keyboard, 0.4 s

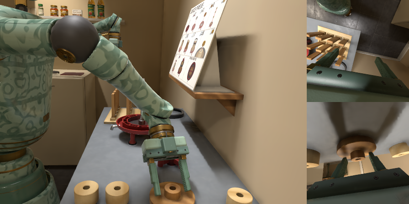R 59 326 456, 19 72 -67, 96 0 28, 65. L -219 86 1261, 0 100 0, -10 0 100, 110. Base. Camera 362, 1 24 97, 100 -4 0

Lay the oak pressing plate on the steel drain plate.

R> d1 f1 x40
